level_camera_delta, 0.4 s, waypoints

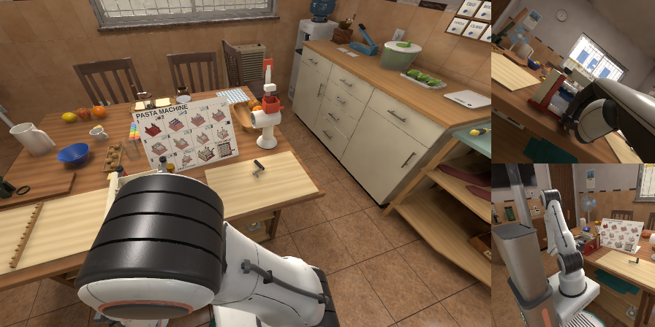R -331 678 310, -21 78 59, -26 -62 74, 14, tips 22 49 176, 33 84 178, 9 84 178, -14 57 93, -30 55 84. Base. Head -18 46. Camera 725, 0 72 70, 100 0 0

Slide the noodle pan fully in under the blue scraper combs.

R493499524502500501505t499496501i500501501m500501501r500500501l500500501 B500500500 E501500
